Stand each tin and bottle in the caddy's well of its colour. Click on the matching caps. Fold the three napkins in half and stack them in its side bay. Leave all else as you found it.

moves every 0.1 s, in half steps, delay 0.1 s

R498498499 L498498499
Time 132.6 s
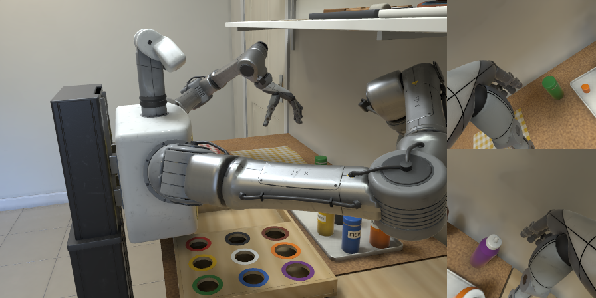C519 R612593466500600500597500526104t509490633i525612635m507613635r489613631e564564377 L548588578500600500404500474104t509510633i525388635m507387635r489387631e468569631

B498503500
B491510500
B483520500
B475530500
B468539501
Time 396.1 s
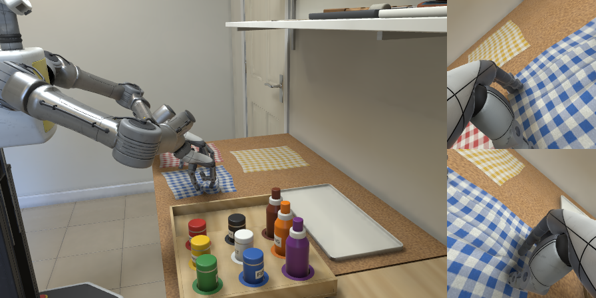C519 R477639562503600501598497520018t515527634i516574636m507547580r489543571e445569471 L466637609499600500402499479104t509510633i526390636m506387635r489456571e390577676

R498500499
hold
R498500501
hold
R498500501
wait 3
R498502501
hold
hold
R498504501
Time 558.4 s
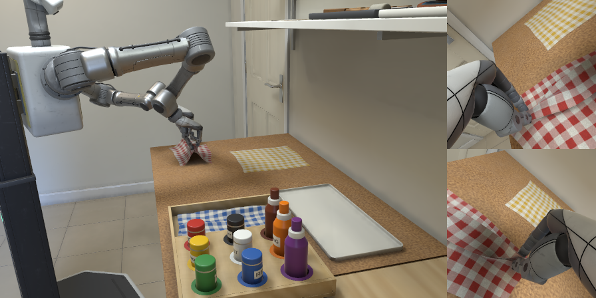C519 R462626635501600500596500527000t518546633i517561635m507548567r489547560e476520574 L450624682501600500403501477000t517457633i518442634m507452568r489454560e345581716

R499464502501500498500t503526487 L499450496501496498500t503471486e509476510
R501462502t503526487 L497446497501496498500t503471486e512472511
R500458500501500496500t503526487 L498444494t503471486e511474509
R499456498t503526487 L499446496501498498500t503471486e511476507
R499454498t503526487 L499444496501500496500t503471486
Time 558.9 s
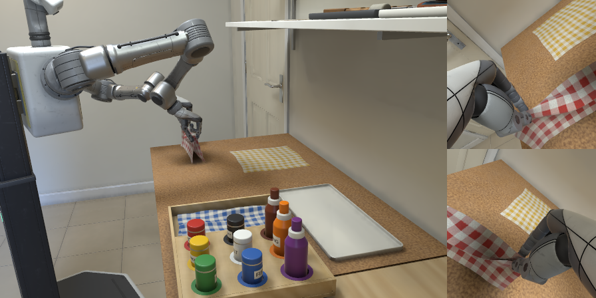C519 R463617635503600501596497527000t518546633i517561635m507548567r489547560e475514573 L450612682503600501403503474000t517457633i518442634m507452568r489454560e347576719

R498454499501500498500t503526487 L497448497t503471486
R498452499501500496500t503526487 L499448496501500498500t503471486
R498454499501500496500t503526487 L499450496501500498500t503471486
R499458498t503526487 L499452496501500498500t503471486
R499464498499500498500t503526487 L499458498501500498500t503471486
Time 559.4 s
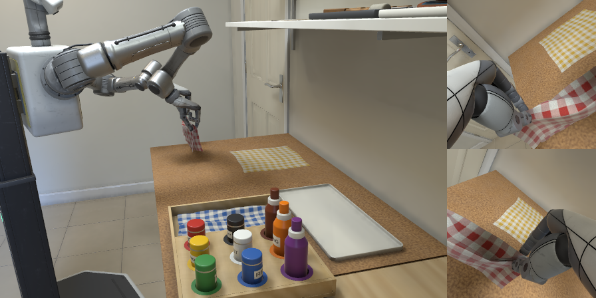C519 R463605636506600502596494527000t518546633i517561635m507548567r489547560e474505570 L450598681506600502404507474000t517457633i518442634m507452568r489454560e349570721

R499468498499500498500t503526487 L499466498t503471486
R498472499501500498500t503526487 L499472496499500498500t503471486
R498480499t503526487 L497478497t503471486
R498486499t503526487 L498484499t503471486
R499492498499500498500t503526487 L499490498t503471486
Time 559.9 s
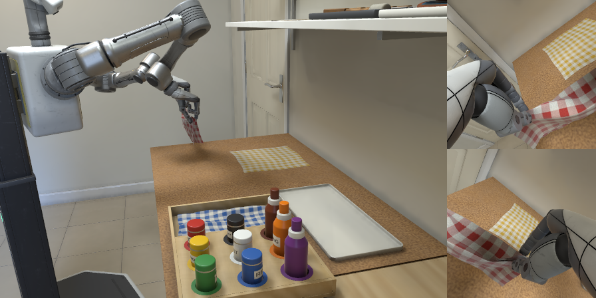C519 R462597636508600502596492527000t518546633i517561635m507548567r489547560e473500568 L450590681508600502404508474000t517457633i518442634m507452568r489454560e350566722

R499496498t503526487 Lt503471486
Rt503526487 L499498498501500498500t503471486
Rt503526487 Lt503471486
Rt503526487 Lt503471486
Rt503526487 Lt503471486
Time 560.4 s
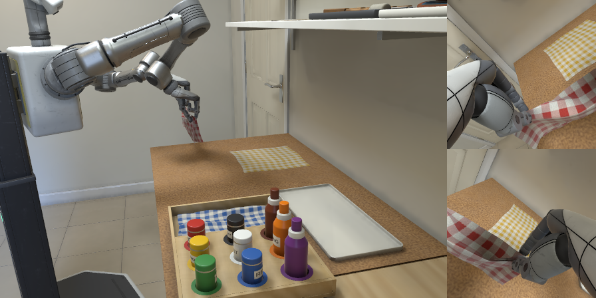C519 R463596636509600502596491527000t518546633i517561635m507548567r489547560e473499568 L450589681509600502404509474000t517457633i518442634m507452568r489454560e350565722

Rt503526487 Lt503471486
Rt503526487 Lt503471486
Rt503526487 Lt503471486
Rt503526487 Lt503471486
Rt503526487 Lt503471486
Rt503526487 Lt503471486 B500500498
Rt503526487 Lt503471486 B500500492
Rt503526487 Lt503471486 B501500483
Rt503526487 Lt503471486 B501500473
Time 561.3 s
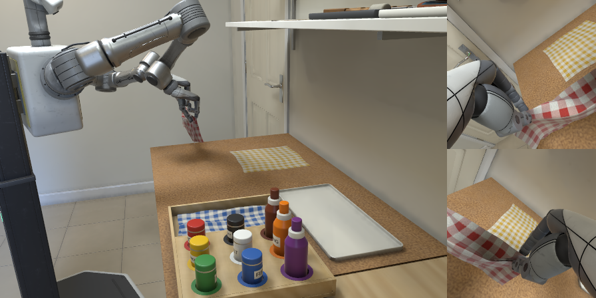C519 R463596635509600502596491526000t518546633i517561635m507548567r489547560e473499567 L451589680509600502404509475000t517457633i518442634m507452568r489454560e351565722

Rt503526487 Lt503471486 B501500463
Rt503526487 Lt503471486 B501500454
Rt503526487 Lt503471486 B502501447
Rt503526487 Lt503471486 B502501440
Rt503526487 Lt503471486 B502500434
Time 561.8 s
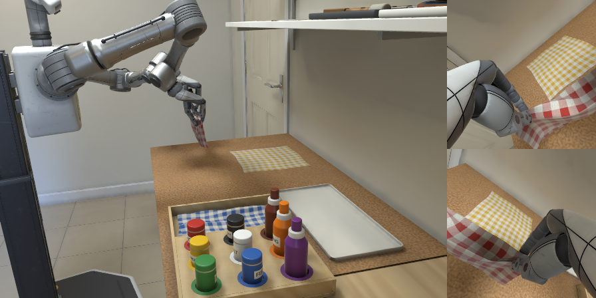C519 R471596616509600501599491512000t518546633i517561635m507548567r489547560e471499548 L465589663509600501401509489000t517457633i518442634m507452568r489454560e373565718

Rt503526487 Lt503471486 B502500428
Rt503526487 Lt503471486 B502501423
Rt503526487 Lt503471486 B502501420
Rt503526487 Lt503471486 B502500418
Rt503526487 Lt503471486 B502500416
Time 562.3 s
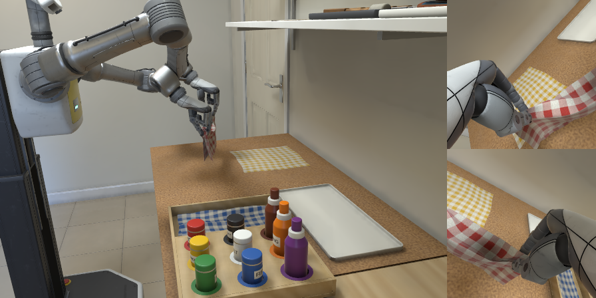C519 R478596575509600498598491482000t518546633i517561635m507548567r489547560e455499506 L486589622509600498402509519000t517457633i518442634m507452568r489454560e418565699

Rt503526487 Lt503471486 B503500416
Rt503526487 Lt503471486 B503501416
Rt503526487 Lt503471486 B502501419
Rt503526487 Lt503471486 B502500422
Rt503526487 Lt503471486 B502500427
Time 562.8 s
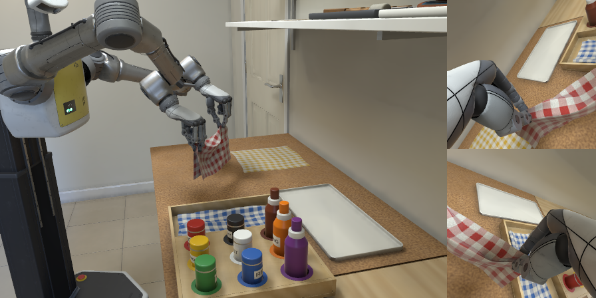C519 R473597537508600496589491456000t518546633i517561635m507548567r489547560e436499479 L494589579508600496411509545000t517457633i518442634m507452568r489454560e447565676

Rt503526487 Lt503471486 B502500432
Rt503526487 Lt503471486 B502500438
Rt503526487 Lt503471486 B502501445
Rt503526487 Lt503471486 B501501453
Rt503526487 Lt503471486 B501500461
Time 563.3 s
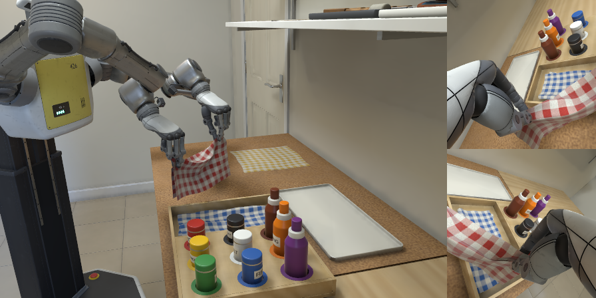C519 R461596505506600494576491436000t518546633i517561635m507548567r489547560e411499459 L491589541507600494424509565000t517456633i518442634m507452568r489454560e468565647

Rt503526487 Lt503471486 B501500471
Rt503526487 Lt503471486 B501500480
Rt503526487 Lt503471486 B500500490
Rt503526487 Lt503471486
Rt503526487 Lt503471486
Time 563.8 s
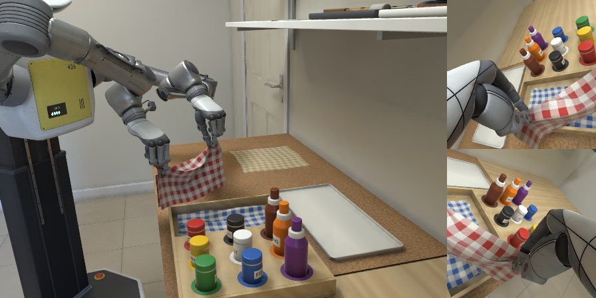C519 R454596493506600494570491429000t518546633i517561635m507548567r489547560e399499452 L487589526506600494431509572000t517456633i518442634m507452568r489454560e475565634

Rt503526487 Lt503471486
Rt503526487 Lt503471486
Rt503526487 Lt503471486
Rt503526487 Lt503471486
Rt503526487 Lt503471486
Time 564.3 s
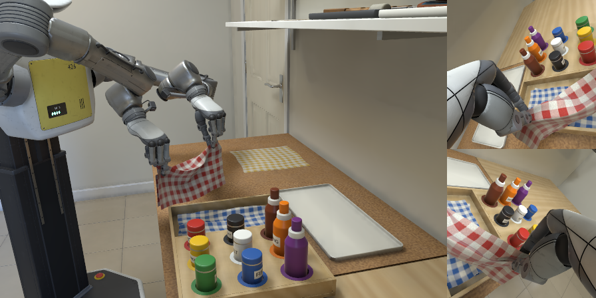C519 R454596494506600493570491429000t518546633i517561635m507548567r489547560e399499452 L488589527506600493431509572000t517456633i518442634m507452568r489454560e475565634

Rt503526487 Lt503471486
Rt503526487 Lt503471486
Rt503526487 Lt503471486
Rt503526487 Lt503471486
Rt503526487 Lt503471486
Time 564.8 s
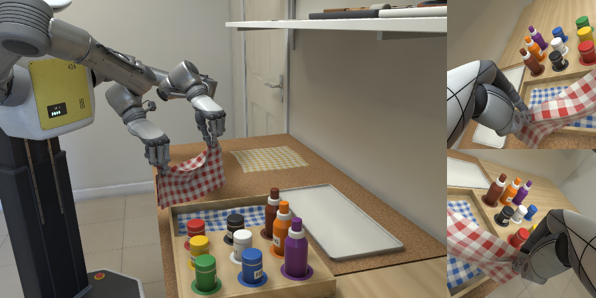C519 R454596494506600493570491429000t518546633i517561635m507548567r489547560e399499452 L487589527506600493431509572000t517456633i518442634m507452568r489454560e475565634

Rt503526487 Lt503471486
Rt503526487 Lt503471486
Rt503526487 Lt503471486
Rt503526487 Lt503471486
Rt503526487 Lt503471486
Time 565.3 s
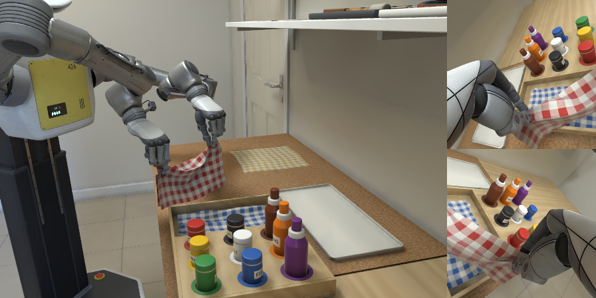C519 R454596494506600493570491429000t518546633i517561635m507548567r489547560e399499452 L488589527506600493431509572000t517456633i518442634m507452568r489454560e475565634

Rt503526487 Lt503471486
Rt503526487 Lt503471486
Rt503526487 L498498501t503471486
R499500504500502500500t503526487 L501498502500502500500t503471486
R498500509500504500500t503526487 L505498503500504500500t503471486
R500500515500508500500t503526487 L508500506500508500500t503471486
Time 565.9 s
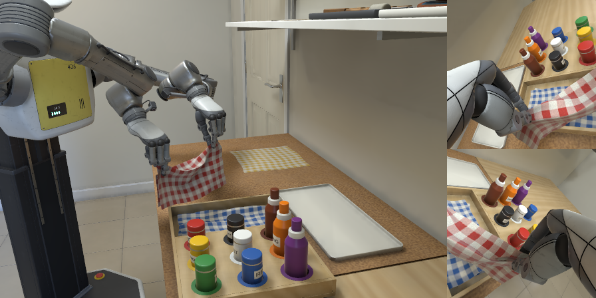C519 R454597494506600493569491428000t518546633i517561635m507548567r489547560e400500453 L488589527506600493431509572000t517456633i518442634m507452568r489454560e475565634

R501500518500510500500t503526487 L512500507500510500500t503471486
R502502522500512500500t503526487 L515500508500512500500t503471486
R504504526500514500500t503526487 L517500509500514500500t503471486
R507504529500516500500t503526487 L519500509500514500500t503471486i506528485
R506504534500516500500t503526487 L522500510500516500500t503471486
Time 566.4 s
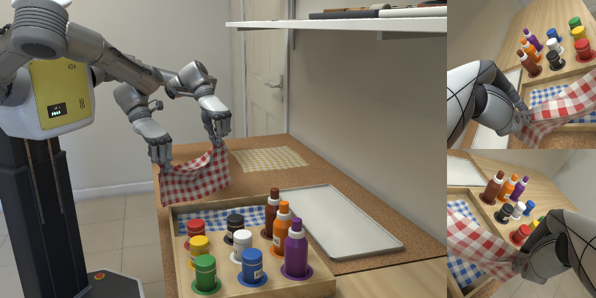C519 R455598501505600493560492420000t518546633i517561635m507548567r489547560e407502460 L493590529505600493440509580000t518456633i518442634m507452568r489454560e475563639

R506504534499516498500t503526487 L522500510500518500500t503471486
R506504534499518498500t503526487 L522500510498518501500t503471486
R506504534500518500500t503526487 L519500509498516501500t503471486
R508504533500516500500t503526487 L519502509500516500500t503471486
R508504533500516500500t503526487 L519500509499516498500t503471486
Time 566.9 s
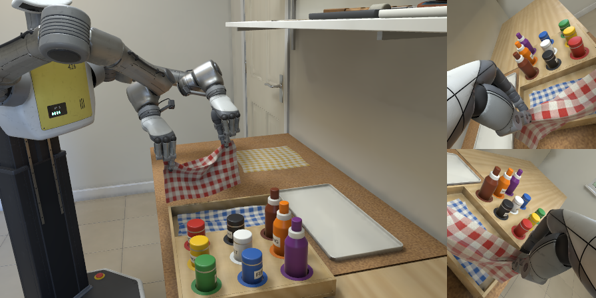C519 R457599509504600492548491413000t518546633i517561635m507548567r489547560e413505468 L498590531504600492452509587000t518456633i518442634m507452568r489454560e474561644

R508504533500518500500t503526487 L521500508499518498500t503471486
R508506535500518500500t503526487 L521502508500518500500t503472486
R510506535500516500500t503526487 L518504505501516502500t503471486
R509504531502516499500t503526487 L516502506500516500500t503472487i506529485
R507504529502518499500t503526487 L516502504500516500500t503472487
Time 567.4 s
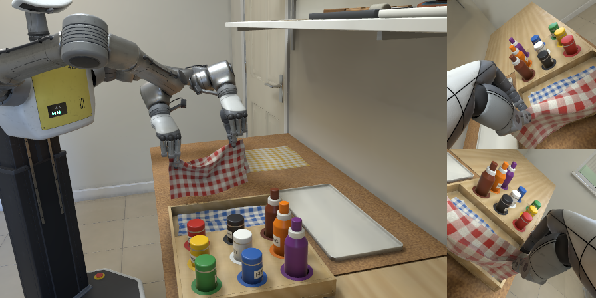C519 R460600518503600491534491406000t518546633i517561635m507548567r489547560e420510478 L504591534503600492466509594000t518455633i518441635m507452568r489454560e474557646

R505506525499516498500t503526487 L513500502499516498500t503473487
R503506524499514498500t503526487 L508502500500514500500t503473487i506531484
R502506520500512500500t503526487 L506502498500512500500t503472487
R505508515500510500500t503526487 L506506498500510500500t503473487
R507516510t503526487 L509514503t503473486
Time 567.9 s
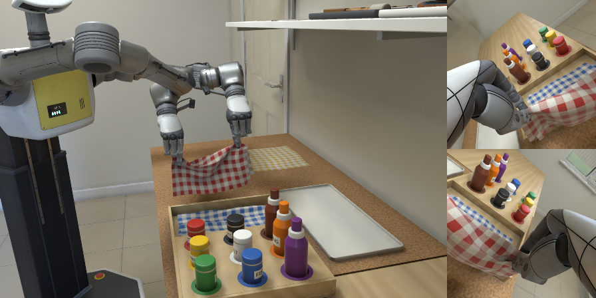C519 R462602525502600491521491403000t518546633i517561635m507548567r489547560e424514486 L507592534502600491479509597000t518453633i518439636m507452568r489454560e475555646

R509524510t503526487 L507518508t503473486i506533483
R506530507t503526487 L504524507t503473487
R503530503t503526487 L501524504t503473487
R501530498t503526487 L499524496t503473487
R502526491t503526487 L499522490t503473487
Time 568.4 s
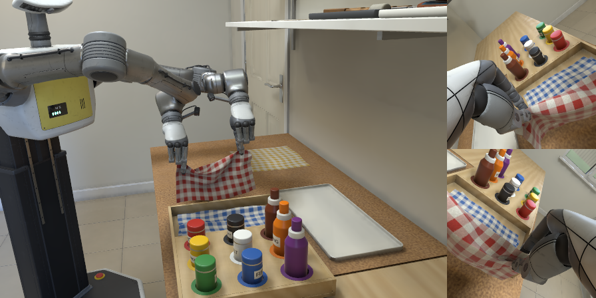C519 R464609527502600491520491402000t518546633i517561635m507548567r489547560e426519490 L510598536502600491481509598000t518453633i518439636m507452568r489454560e474558647

R502522485t503526487 L502518485t503473486
R503516480t503526487 L502512479t503473486
R503510476t503526487 L500506473t503473486
R504504472t503526487 L502502470t503473486e509498466
R503500468t503526487 L503500468t503473486
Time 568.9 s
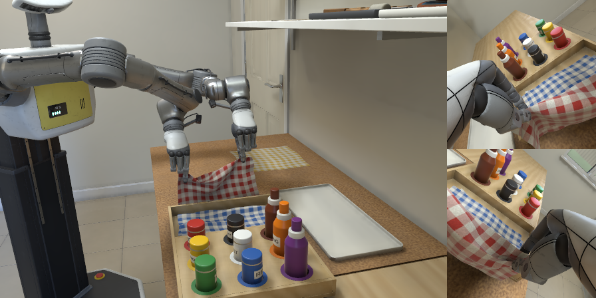C519 R466615522502600491520491402000t518546633i517561635m507548567r489547560e425523488 L511602531501600491481509598000t518453633i518439636m507452568r489454560e475561642

R503498468t503526487 L503498468t503473486
R503498468t503526487 L503498468t503473486
R504498470t503526487 L502496466t503473486
R502498470t503526487 L504496465t503473486
R502498470t503526487 L503498468t503473486
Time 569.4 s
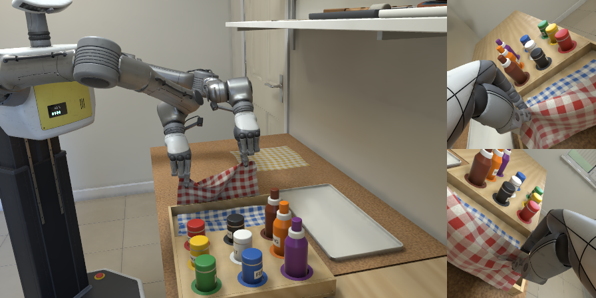C519 R467615514502600491520491402000t518546633i517561635m507548567r489547560e424522482 L512602522501600491481509598000t518453633i518439636m507452568r489454560e476560634

R502498472t503526487 L502498470t503473486
R503498476t503526487 L501496475t503473486
R501498481t503526487 L501496481t503473486
R499498488t503526487 L500498487t503473486
Rt503526487 Lt503473486
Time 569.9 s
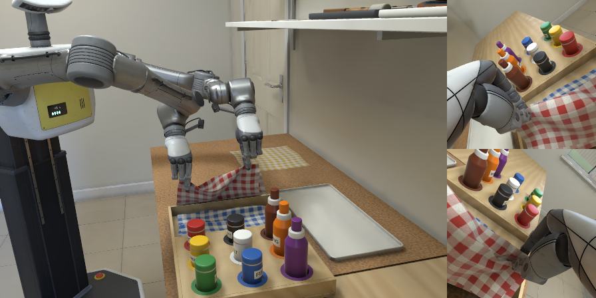C519 R468615508502600491520491402000t518546633i517561635m507548567r489547560e422521478 L514602515501600491480509598000t518453633i518439636m507452568r489454560e477560627

Rt503526487 Lt503473486
Rt503526487 Lt503473486
Rt503526487 Lt503473486
Rt503526487 Lt503473486
Rt503526487 Lt503473486
Rt503526487 L496498499t503473486
R497498497t503526487 L495498497t503473486
Rt503526487 Lt503473486
Rt503526487 Lt503473486
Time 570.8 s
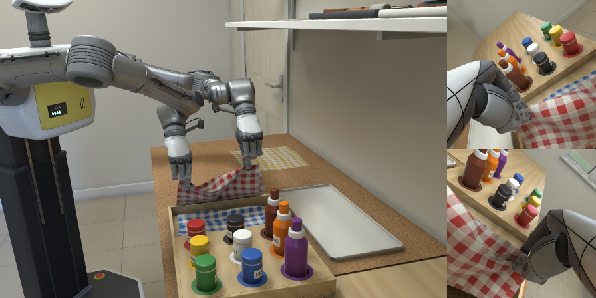C519 R469615507502600491520491402000t518546633i517561635m507548567r489547560e422521477 L514602515502600491480509598000t518453633i518439636m507452568r489454560e477560626

Rt503526487 Lt503473486
Rt503526487 Lt503473486
Rt503526487 Lt503473486
R499498496t503526487 L498498494t503473486
R499498490t503526487 L499498490t503473486
R500500485t503526487 L500500485t503473486
R501500483t503526487 L501500483t503473486
R503500480t503526487 L503498480t503473486
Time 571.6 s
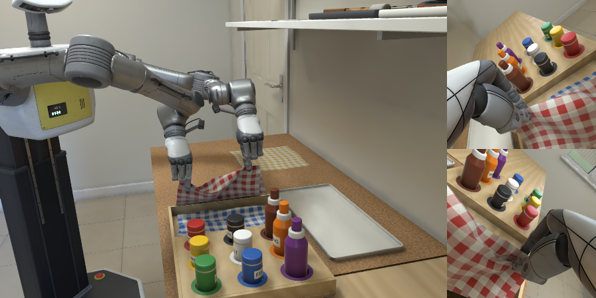C519 R469615506502600491520491402000t518546633i517561635m507548567r489547560e421521476 L514603513502600491480509598000t518453633i518439636m507452568r489454560e477561624

R502500479t503526487 L502498479t503473486
R502500479t503526487 L502498479t503473486
R502500479t503526487 L502498479t503473486
R503500482t503526487 L503500482t503474487
R502500487t503526487 L500500485t503474487
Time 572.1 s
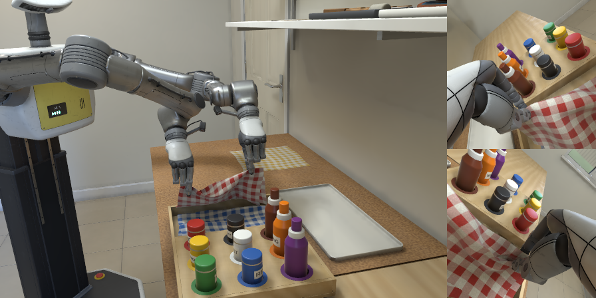C519 R470615500502600491520491402000t518546633i517561635m507548567r489547560e420521473 L516603508502600491480509598000t518452632i517438636m507452568r489454560e477560618

R501498489t503526487 L501500489t503473487
R500498492t503526487 L500498494t503474487
Rt503526487 Lt503474487
Rt503526487 Lt503473487
Rt503526487 Lt503473486
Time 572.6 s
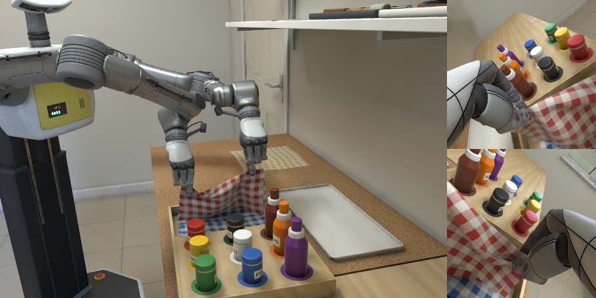C519 R471615498502600491520491402000t518546633i517561635m507548567r489547560e419521472 L516603506502600491480509598000t518452633i518439636m507452568r489454560e477560616

Rt503526487 Lt503473486
Rt503526487 Lt503473486
Rt503526487 L496498499t503474487
Rt503526487 Lt503473487
Rt503526487 Lt503474487
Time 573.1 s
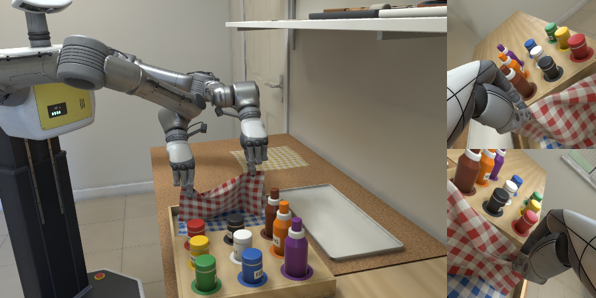C519 R471615498502600491520491402000t518546633i517561635m507548567r489547560e419521472 L516603505502600491480509598000t518452633i518439636m507452568r489454560e477560615

Rt503526487 Lt503473486
Rt503526487 Lt503474487
Rt503526487 Lt503474487
Rt503526487 Lt503475487
Rt503526487 Lt503475487
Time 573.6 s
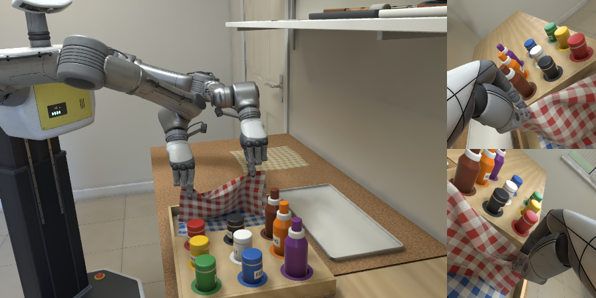C519 R471615498502600491520491402000t518546633i517561635m507548567r489547560e419521472 L516603505502600491480509598000t518451632i517438636m507452568r489454560e477560615

Rt503526487 Lt503474487
Rt503526487 Lt503474487
Rt503526487 Lt503474487
Rt503526487 Lt503473487
Rt503526487 Lt503472486
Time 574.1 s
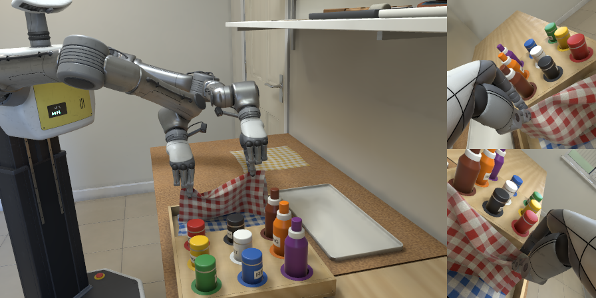C519 R471615498502600491520491402000t518546633i517561635m507548567r489547560e419521472 L516603505502600491480509598000t518453633i518439636m507452568r489454560e477560615

Rt503526487 Lt503473486
Rt503526487 Lt503473486
Rt503526487 Lt503473487
Rt503526487 Lt503473487
Rt503526487 Lt503473486
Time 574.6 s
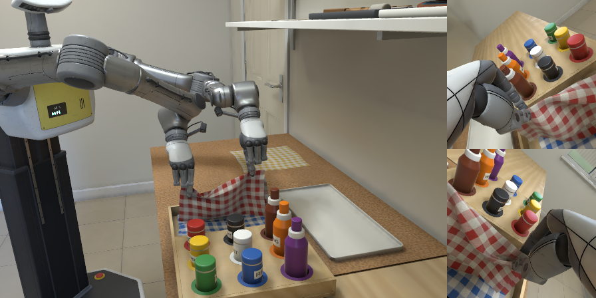C519 R471615498502600491520491402000t518546633i517561635m507548567r489547560e419521472 L516603505502600491480509598000t518453633i518439636m507452568r489454560e477560615

Rt503526487 Lt503473486
Rt503526487 Lt503473486
Rt503526487 Lt503472486
Rt503526487 Lt503472486
Rt503526487 Lt503472486
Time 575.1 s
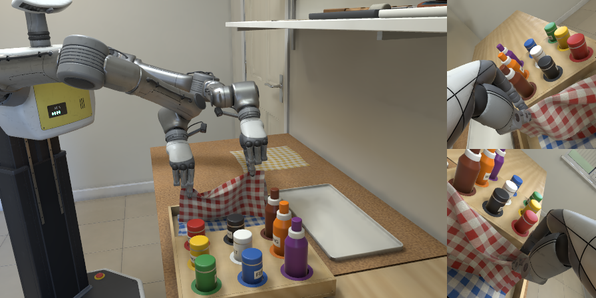C519 R471615498502600491520491402000t518546633i517561635m507548567r489547560e419521472 L516603505502600491480509598000t518454633i518440636m507452568r489454560e477560615

Rt503526487 Lt503472486
Rt503526487 Lt503472486
Rt503526487 Lt503472486
Rt503526487 Lt503472486
Rt503526487 Lt503472486
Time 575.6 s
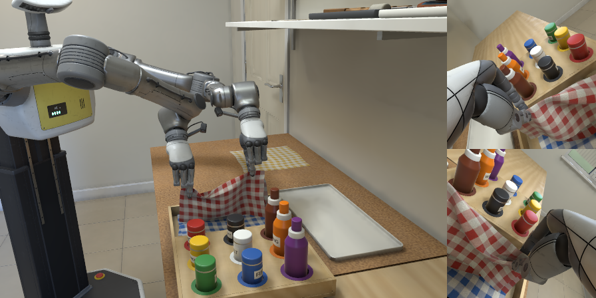C519 R471615498502600491520491402000t518546633i517561635m507548567r489547560e419521472 L516603505502600491480509598000t518454633i518440636m507452568r489454560e477560615

Rt503526487 Lt503472486
Rt503526487 Lt503472486
Rt503526487 Lt503472486
Rt503526487 Lt503472486
Rt503526487 Lt503472486
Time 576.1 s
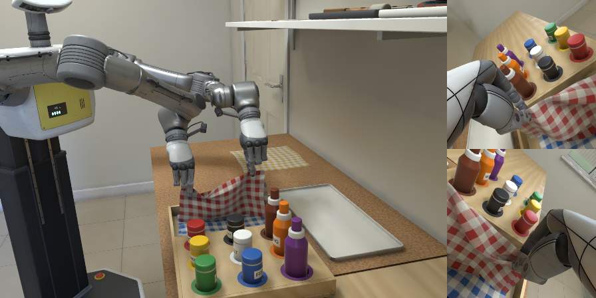C519 R471615498502600491520491402000t518546633i517561635m507548567r489547560e419521472 L516603505502600491480509598000t518454633i518440636m507452568r489454560e477560615

Rt503526487 Lt503472486
Rt503526487 Lt503472486
Rt503526487 Lt503472486
Rt503526487 Lt503472486
Rt503526487 L498496501t503472486
R496494501t503526487 L496492501t503472486
R497488503t503526487 L497488503t503472486
R497484503t503526487 L495484506t503472486
R497482503t503526487 L496482507t503472486
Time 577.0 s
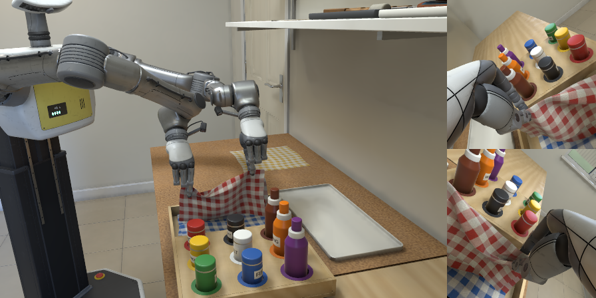C519 R471614498502600491520491402000t518546633i517561635m507548567r489547560e419520472 L516602506502600491480509598000t518454633i518440636m507452568r489454560e478560616

R498482507t503526487 L497482511t503472486
R497484509t503526487 L496484514t503472486
R497488511t503526487 L494486516t503472486
R496490514t503526487 L494490521t503472486
R494494516t503526487 L495494524t503472486
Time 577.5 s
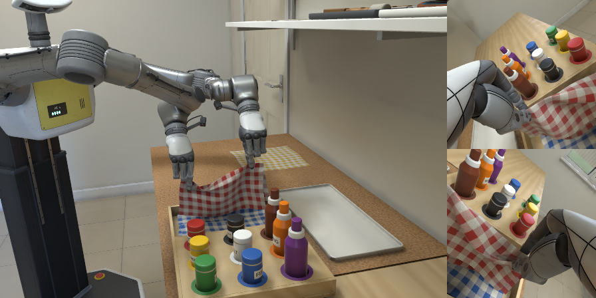C519 R471611500502600491520491402000t518546633i517561635m507548567r489547560e419518473 L516598509502600491480509598000t518454633i518440636m507452568r489454560e478558619

R495498518t503526487 L493498525t503472486
R495500518t503526487 L493500525t503472486
R495500518t503526487 L495500524t503472486
R496500516t503526487 L494500521t503472486
R495500512t503526487 L495498518t503472486
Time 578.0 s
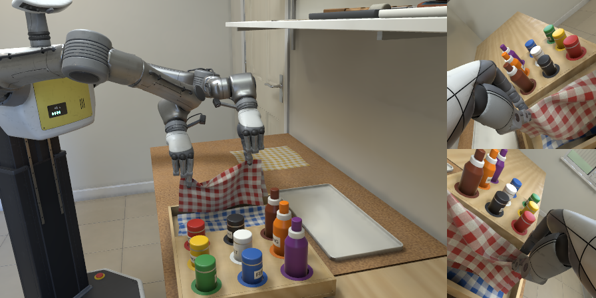C519 R470610505502600491520491402000t518546633i517561635m507548567r489547560e420518476 L515598515502600491480509598000t518454633i518440636m507452568r489454560e478559626

R496500507t503526487 L495498512t503472486
R495498506t503526487 L496498507t503472486
R497498503t503526487 Lt503472486
Rt503526487 L496498501t503472486
Rt503526487 Lt503472486
